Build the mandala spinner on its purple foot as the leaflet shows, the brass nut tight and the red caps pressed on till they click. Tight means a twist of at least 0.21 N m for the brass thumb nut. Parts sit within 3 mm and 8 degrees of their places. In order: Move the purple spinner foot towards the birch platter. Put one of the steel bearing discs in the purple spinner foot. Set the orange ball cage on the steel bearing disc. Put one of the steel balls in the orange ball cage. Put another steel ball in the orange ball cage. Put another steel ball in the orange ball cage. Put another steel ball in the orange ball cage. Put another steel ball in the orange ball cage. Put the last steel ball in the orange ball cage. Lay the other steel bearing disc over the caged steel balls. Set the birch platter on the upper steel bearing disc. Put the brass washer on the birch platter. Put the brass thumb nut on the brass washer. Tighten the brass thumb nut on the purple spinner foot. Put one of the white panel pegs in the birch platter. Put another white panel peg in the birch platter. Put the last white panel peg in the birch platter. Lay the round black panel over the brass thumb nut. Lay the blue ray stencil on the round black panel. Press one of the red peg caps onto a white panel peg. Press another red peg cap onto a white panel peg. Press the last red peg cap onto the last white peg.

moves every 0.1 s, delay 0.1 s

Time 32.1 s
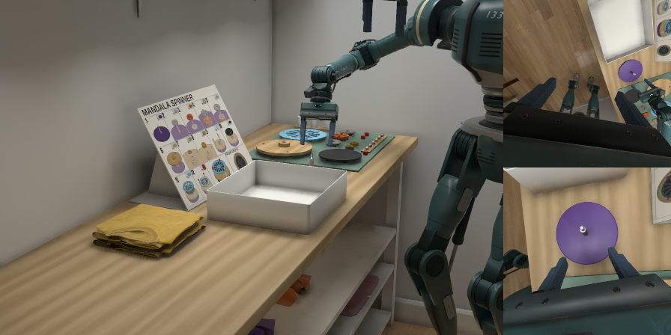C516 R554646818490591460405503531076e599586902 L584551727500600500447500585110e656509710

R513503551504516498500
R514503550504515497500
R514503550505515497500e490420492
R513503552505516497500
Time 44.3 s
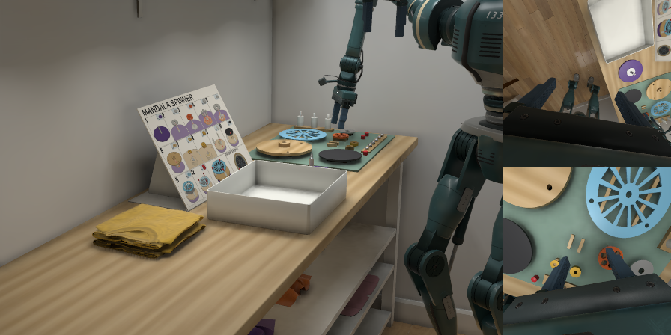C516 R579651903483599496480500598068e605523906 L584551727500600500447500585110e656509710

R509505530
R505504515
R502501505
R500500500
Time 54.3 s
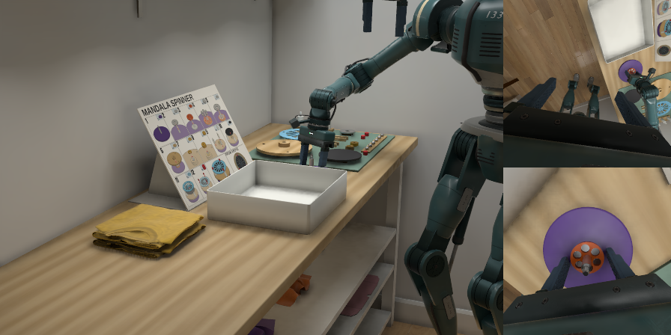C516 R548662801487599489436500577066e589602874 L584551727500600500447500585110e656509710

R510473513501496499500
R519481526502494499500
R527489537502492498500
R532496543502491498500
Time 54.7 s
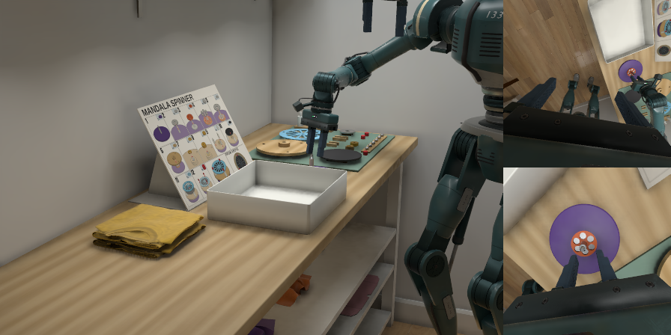C516 R552650807488599490432499573030e589597881 L584551727500600500447500585110e656509710

R532499543502491498500
R532502544503491498500
R531502544503491498500
R532502544503491498500
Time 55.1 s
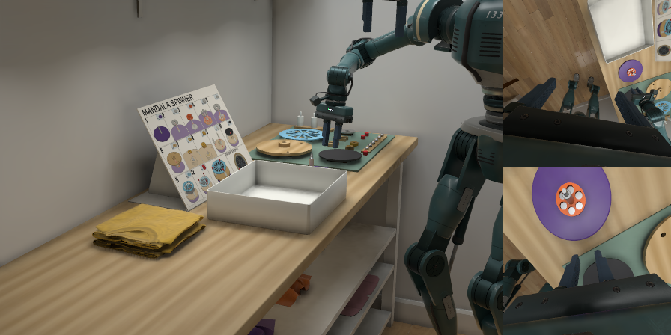C516 R566649825492599492423499564028e595584900 L584551727500600500447500585110e656509710

R532502544503490498500
R532503545503490498500
R532503545502491498500
R532502544502491498500
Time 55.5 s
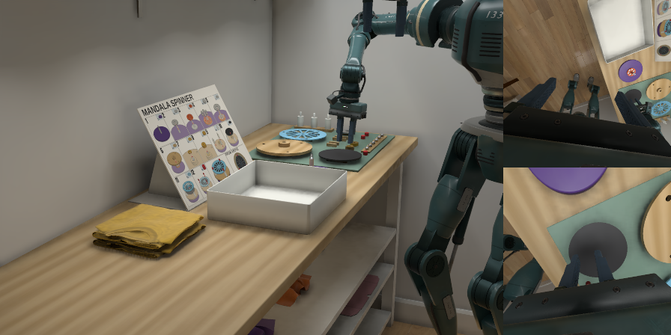C516 R580650844495600495415498552028e600560911 L584551727500600500447500585110e656509710

R531502544503491498500
R531504544503491498500
R531505543503492498500
R525505535502493498500
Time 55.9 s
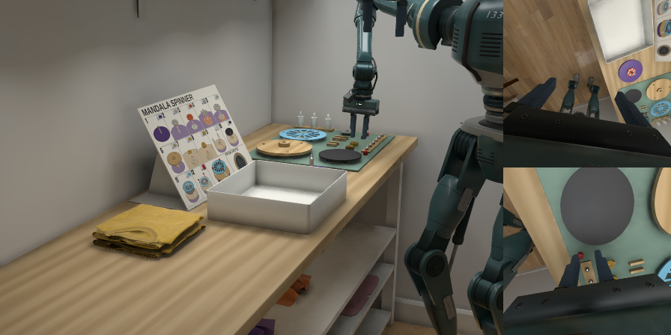C516 R594651863498600498409499541028e602537910 L584551727500600500447500585110e656509710

R517505524501495498500
R509504512
R503502504501499500500
hold
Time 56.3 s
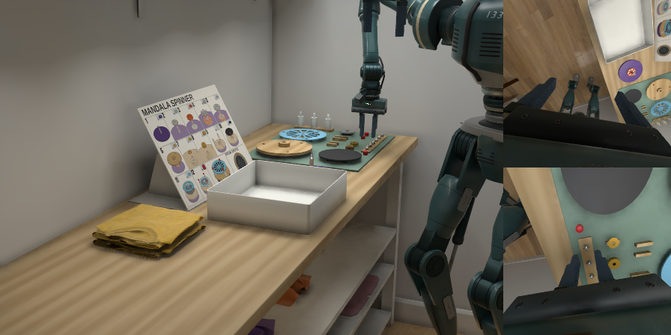C516 R602653874500600499406500534028e603531908 L584551727500600500447500585110e656509710

hold
hold
hold
R500509500
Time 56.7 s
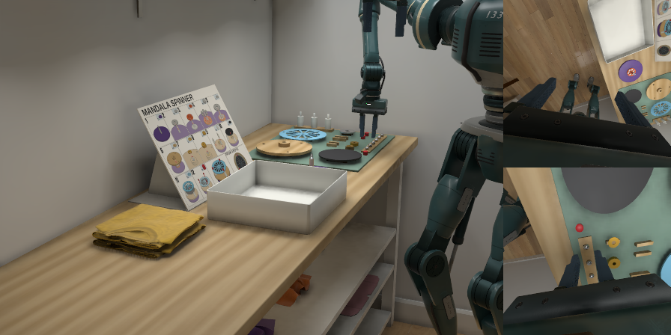C516 R602653874500600500406500533028e603531909 L584551727500600500447500585110e656509710

R501517500
R501520501500501500500
R500518501
R500516501
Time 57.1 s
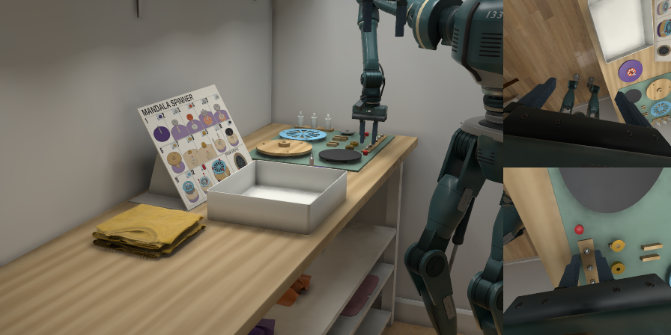C516 R602660874500600500406500534028e603538910 L584551727500600500447500585110e656509710

R500513500
R500507500
hold
R500500500
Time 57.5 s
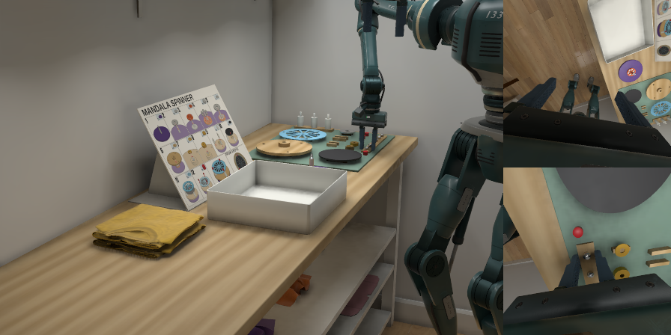C516 R602664874500600500406500534028e602544911 L584551727500600500447500585110e656509710

hold
R500500500500500500472
hold
hold
hold
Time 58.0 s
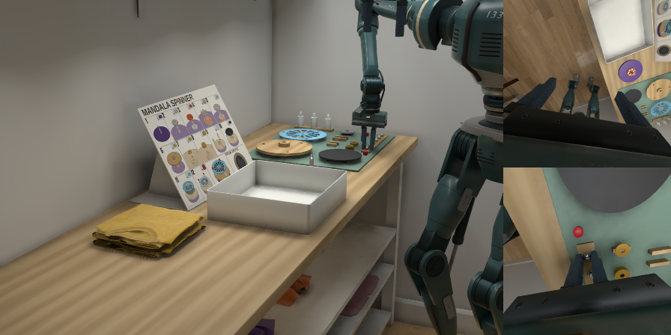C516 R602664874500600500406500534016e602544911 L584551727500600500447500585110e656509710

hold
hold
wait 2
R500489499
R498478496
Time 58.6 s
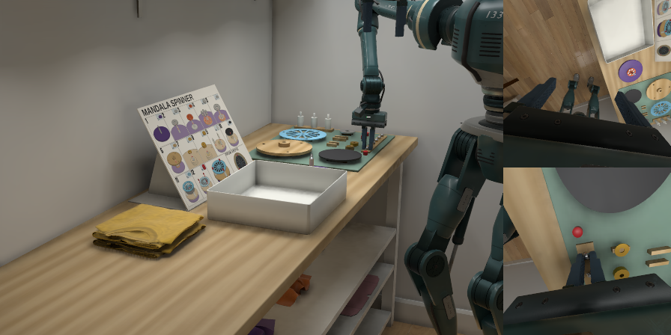C516 R602664874500600500406500534012e602544911 L584551727500600500447500585110e656509710

R489476484
R481480472
R475486463
R472492458
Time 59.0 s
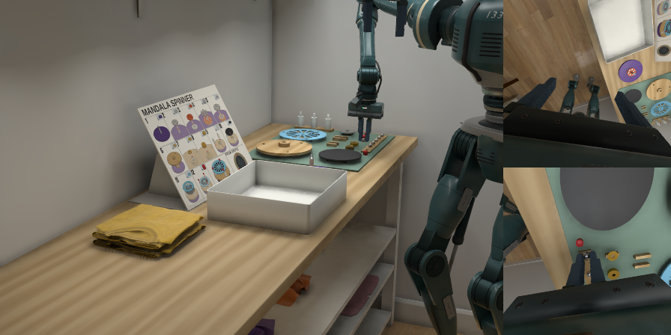C516 R597655866500600500406500534011e602538910 L584551727500600500447500585110e656509710

R470495457
R470496457500501500500
R470497456
R470498456
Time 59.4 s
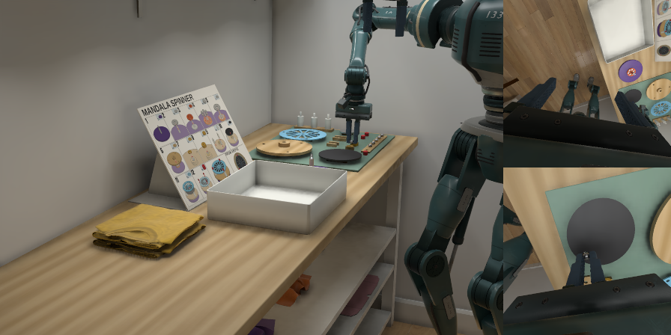C516 R584653848500600500406500534011e601557911 L584551727500600500447500585110e656509710

R470498457500500500500
R470498457
R470498456500500500500
R470498457
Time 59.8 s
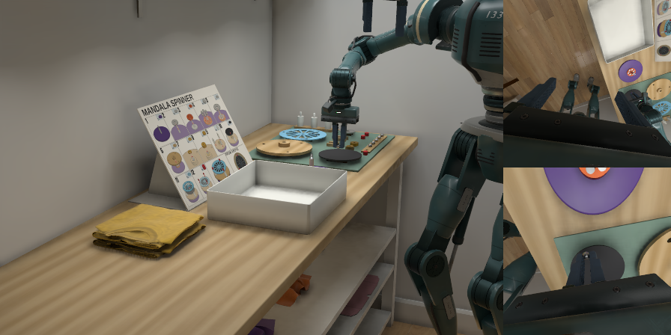C516 R571652829500600500406500534011e597584901 L584551727500600500447500585110e656509710

R470499457
R472500459499500500500
R478503467
R484505477
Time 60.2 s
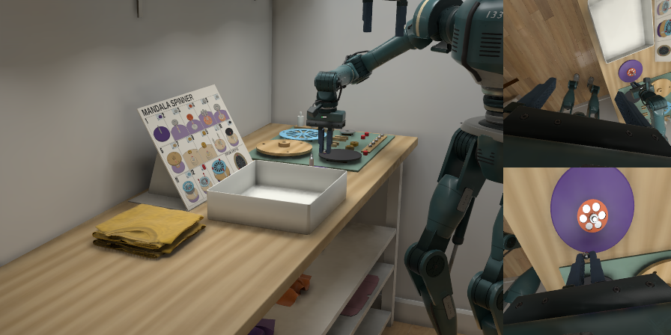C516 R558651811501600500406501534011e589597882 L584551727500600500447500585110e656509710

R492504488
hold
hold
hold
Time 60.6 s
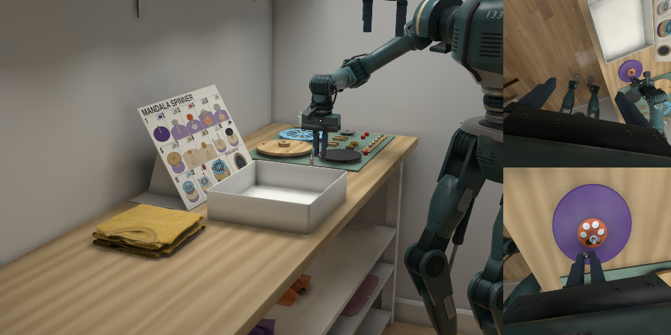C516 R555653807500600500406500534011e587599875 L584551727500600500447500585110e656509710

R498501499
R496502498
R495504497
R495507497
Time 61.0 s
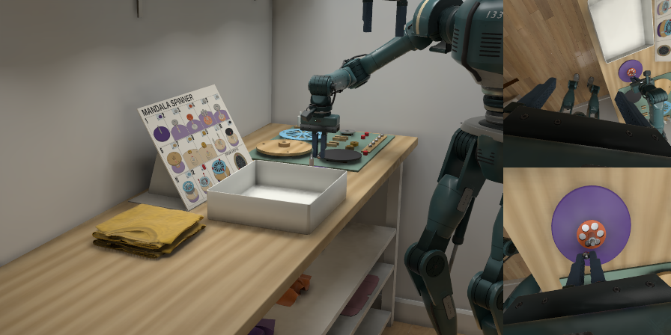C516 R554653806500600500406500534011e587599874 L584551727500600500447500585110e656509710

R496512498
R498514499
R500513500
R500510500
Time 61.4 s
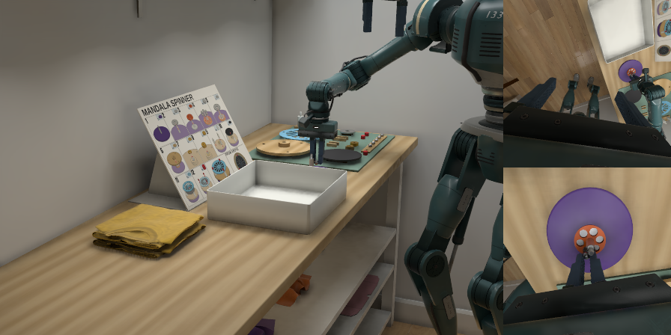C516 R553658806500600500406500534011e587600873 L584551727500600500447500585110e656509710

R500509500
R500507500
R500504500
hold
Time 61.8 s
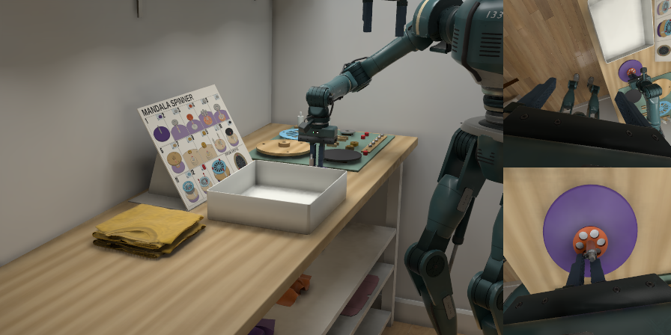C516 R553662805500600500406500534011e587602872 L584551727500600500447500585110e656509710

hold
R500501500500500500510
R500501500500500500507
hold
hold
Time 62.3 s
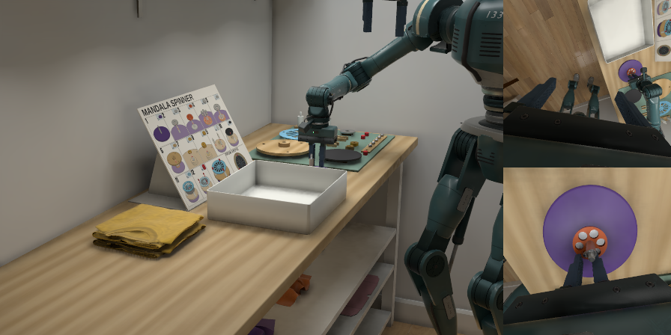C516 R553662805500600500406500534019e587602872 L584551727500600500447500585110e656509710

hold
hold
R502489502
R506478505500499500500
R511474515499496500500
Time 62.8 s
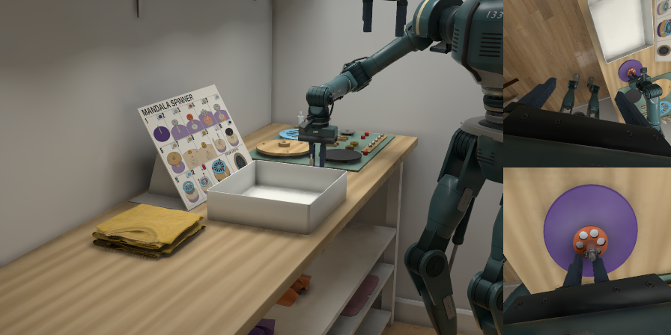C516 R553660806500600500406501534018e587601873 L584551727500600500447500585110e656509710

R518479525499492500500
R524486536498489500500
R528492542497487500500
R529497545497487499500
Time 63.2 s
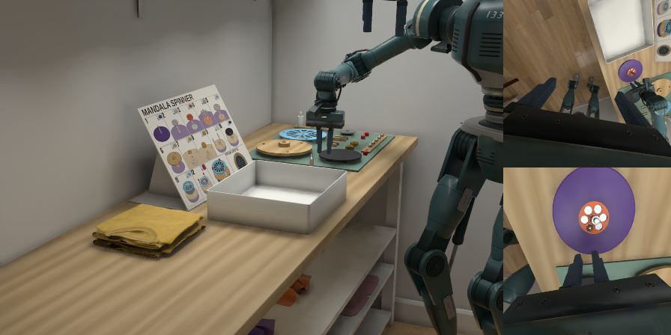C516 R560651816500600498403500524018e590594886 L584551727500600500447500585110e656509710

R528499544498487499500
R528500544498487500500
R528500544497487500500
R529501545497487499500
